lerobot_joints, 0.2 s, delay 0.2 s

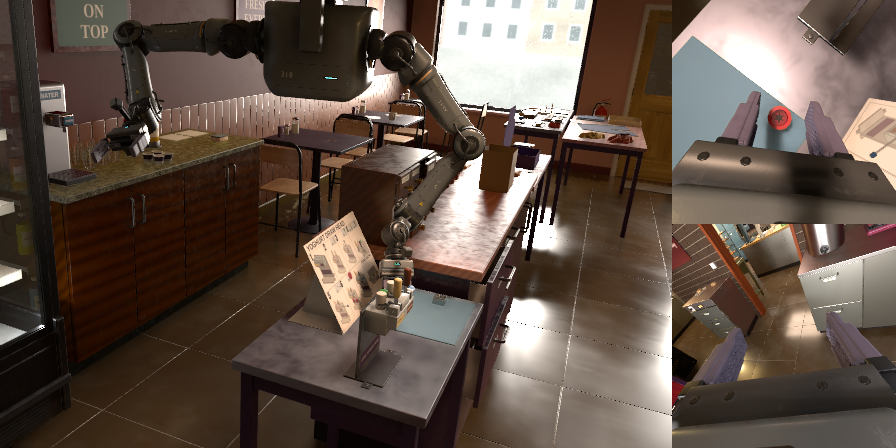R joints -8 90 -41 122 37 -18 -98, 497 -400 503, 96 14 -24, 9 -97 -22, 94. L joints -7 47 -76 87 41 -36 -109, 230 330 82, 55 16 -82, 28 -96 0, 54. Torso joints 746. Base. Camera 1877 451 860, -93 -18 -32, -21 98 6
{"right_j1.pos": -8.4, "right_j2.pos": 89.7, "right_j3.pos": -41.3, "right_j4.pos": 121.6, "right_j5.pos": 37.0, "right_j6.pos": -17.5, "right_j7.pos": -97.7, "right_grip.pos": 100, "left_j1.pos": -7.1, "left_j2.pos": 47.3, "left_j3.pos": -75.9, "left_j4.pos": 87.0, "left_j5.pos": 40.6, "left_j6.pos": -36.3, "left_j7.pos": -108.7, "left_grip.pos": 57, "t1.pos": 745.6, "forward.pos": 0.0, "left.pos": 0.0, "turn_left.pos": 0.0}

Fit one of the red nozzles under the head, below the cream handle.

{"right_j1.pos": -8.4, "right_j2.pos": 89.7, "right_j3.pos": -41.3, "right_j4.pos": 121.6, "right_j5.pos": 37.0, "right_j6.pos": -17.5, "right_j7.pos": -97.7, "right_grip.pos": 100, "left_j1.pos": -7.5, "left_j2.pos": 44.0, "left_j3.pos": -75.8, "left_j4.pos": 82.2, "left_j5.pos": 41.4, "left_j6.pos": -35.4, "left_j7.pos": -107.4, "left_grip.pos": 57, "t1.pos": 745.6, "forward.pos": 0.0, "left.pos": 0.0, "turn_left.pos": 0.0}
